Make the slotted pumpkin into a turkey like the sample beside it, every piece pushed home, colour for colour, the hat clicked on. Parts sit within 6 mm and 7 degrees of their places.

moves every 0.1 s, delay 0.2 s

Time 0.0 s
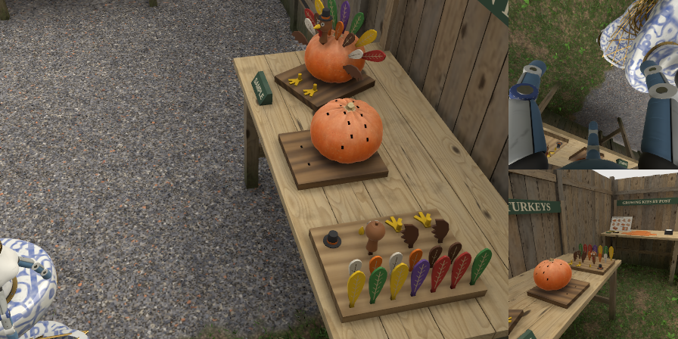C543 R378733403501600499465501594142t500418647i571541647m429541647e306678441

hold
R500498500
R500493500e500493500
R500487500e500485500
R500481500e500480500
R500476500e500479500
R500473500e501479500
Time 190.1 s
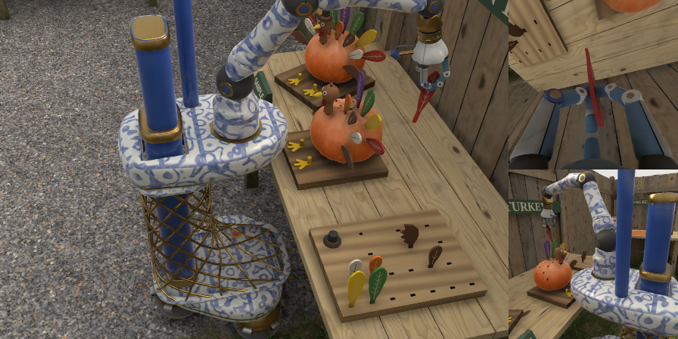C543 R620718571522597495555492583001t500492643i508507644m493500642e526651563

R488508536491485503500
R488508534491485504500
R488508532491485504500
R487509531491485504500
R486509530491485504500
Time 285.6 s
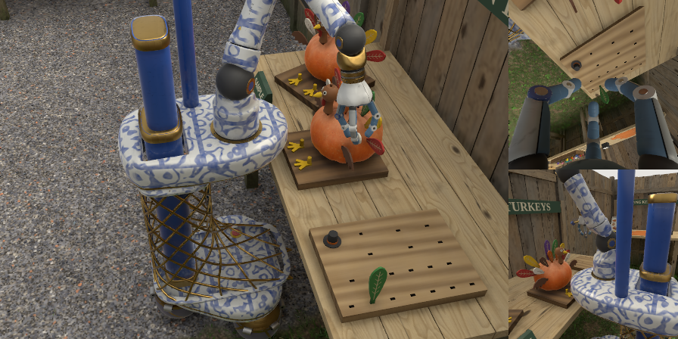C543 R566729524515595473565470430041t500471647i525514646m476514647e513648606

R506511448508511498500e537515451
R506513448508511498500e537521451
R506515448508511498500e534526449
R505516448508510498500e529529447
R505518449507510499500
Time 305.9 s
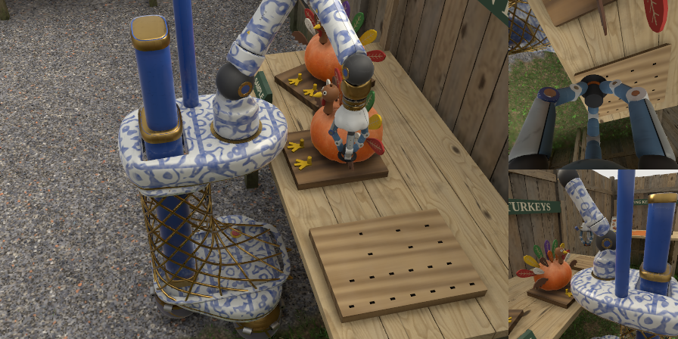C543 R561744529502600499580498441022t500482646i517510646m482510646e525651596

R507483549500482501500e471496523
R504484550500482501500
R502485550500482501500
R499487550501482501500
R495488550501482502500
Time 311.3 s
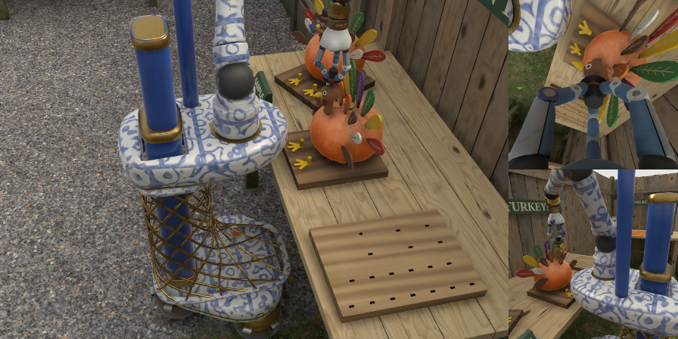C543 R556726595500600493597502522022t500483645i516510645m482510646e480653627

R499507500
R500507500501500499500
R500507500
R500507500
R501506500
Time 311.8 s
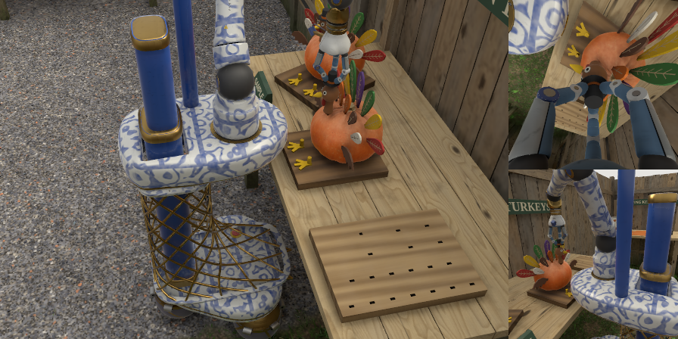C543 R556729595501600497598500522022t500483645i516510645m482510646e480652626

R500505500
R500505500
R500504500
R500503500
Ri468482476
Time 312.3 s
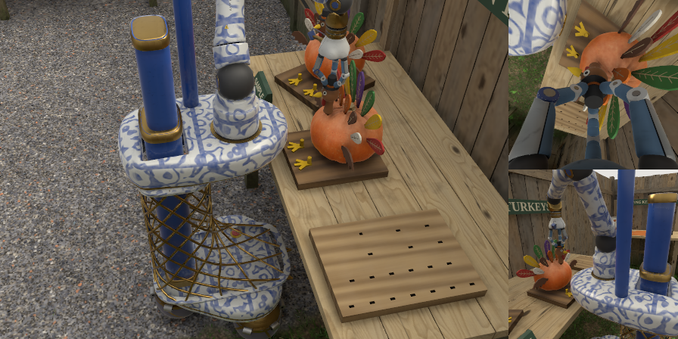C543 R556732595501600497597500522022t500483645i516510645m482510646e481652626

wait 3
R500504499
R500507499
R500510500
R500512500t500526485i468481477m533481475
R500513500t500527484i467480476m535480474
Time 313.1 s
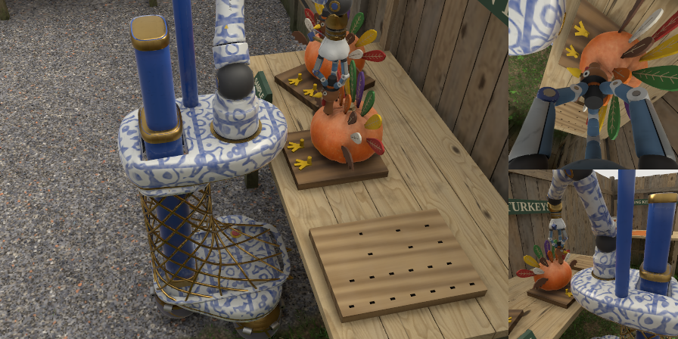C543 R556733595502600497597499522022t500483645i516510645m482510646e481652626

R500515500i467480475
Rm535479474
R500514500t500527484m535479473
R500509500
R500505500
R500502500
R500499500
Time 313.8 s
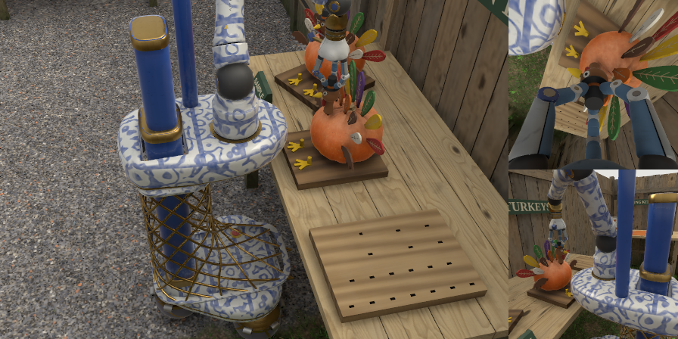C543 R556733595502600497597499522022t500483645i516510645m482511646e481652626

R500496500
R500494500
R500495500
hold
Rm534480474
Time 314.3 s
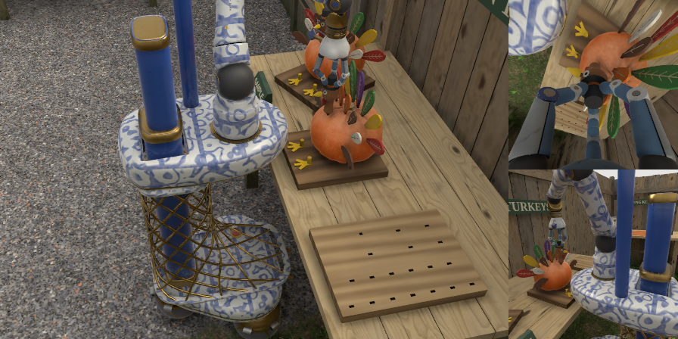C543 R556731595501600497597500522022t500483645i516510645m482510646e481652625

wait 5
R500502501
R501504502499500501500
R501504501
R500504500
hold
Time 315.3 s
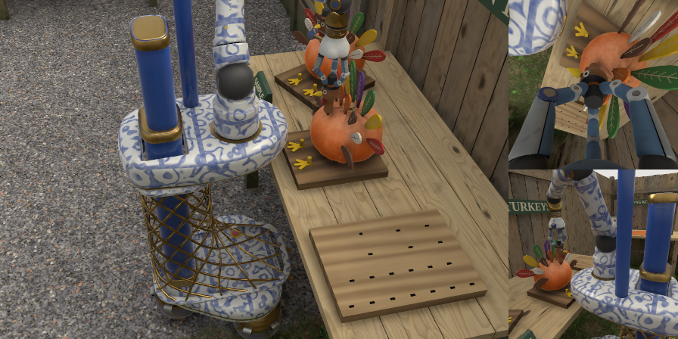C543 R556732595501600496597500522022t500483645i516510645m482510646e481652626

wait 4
Rt500515493i482489490m519489490
R500500500t500501500i499500500m501500500
Rt500499500i501500500m499500500
Rt500499500i501501500m499501500
Rt500498499i501500499m499500499
R500499500t500498499i501501499m499501499
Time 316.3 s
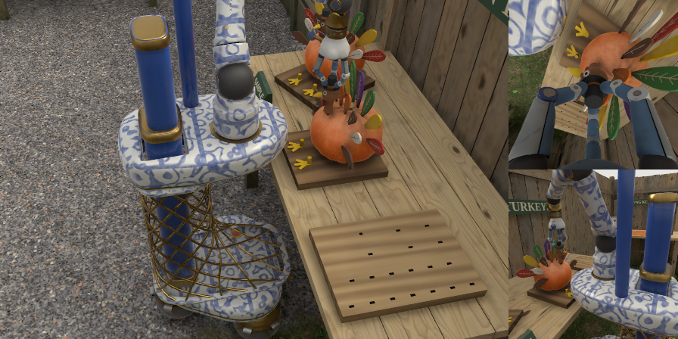C543 R556732595500600496597501522026t500481646i518511646m480512646e481652626

R500492500t500489500i508504500m493504500
R500484500t500484501i514508501m487507500
R499478500500499500500t500481501i517509502m484509501
R497475500500498501500t500482501i517510501m484509501
R489475498498495504500t500482500i516509500m484509500
R481476495497492507500t500482500i516510500m484509500
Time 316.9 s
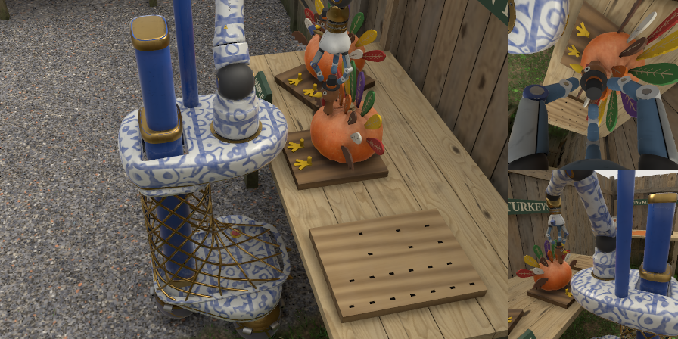C543 R556726595501600496597500523055t500464646i530518646m469518646e480652626

R475478494497489509500t500482500i517510500m484510500
R471481492496488509500t500482500i517510500m483510500
R471484492496490509500t500483500i516509500m484510500
R473486493497491508500t500481499i516509499m484509499
R481489494499494506500t500489500
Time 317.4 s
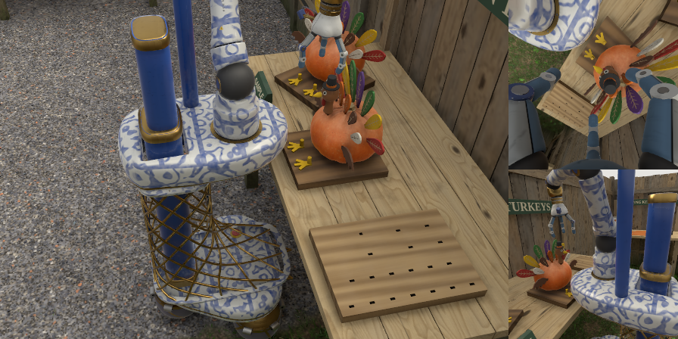C543 R545714593490599490592513538112t500436647i555532647m445532647e473652624

R487493496t500494500
R493496498
R497498500499500501500
hold
hold
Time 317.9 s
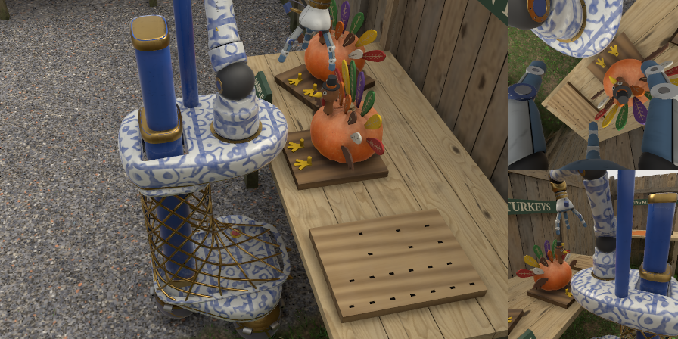C543 R535708590484598487587520545142t500418647i571541646m429541646e468653624

R500500499
hold
hold
hold
hold
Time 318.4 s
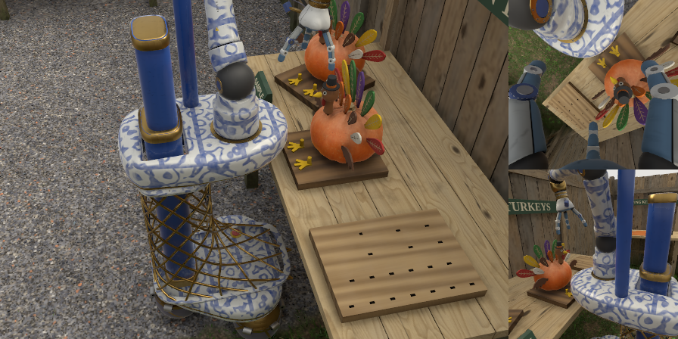C543 R535708590483598486587521545142t500418647i571541646m429541646e468653624

hold
hold
hold
hold
hold
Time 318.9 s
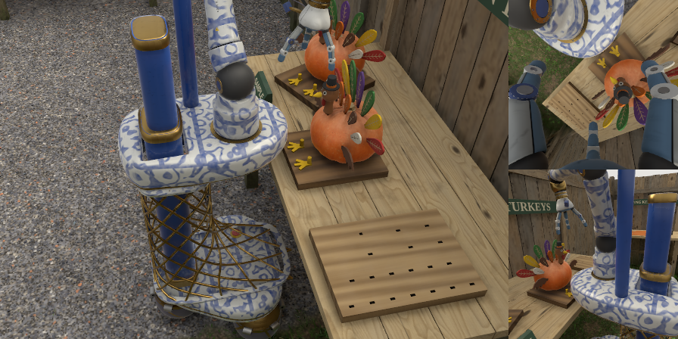C543 R535708590483598486587521545142t500418647i571541646m429541646e468653624

done
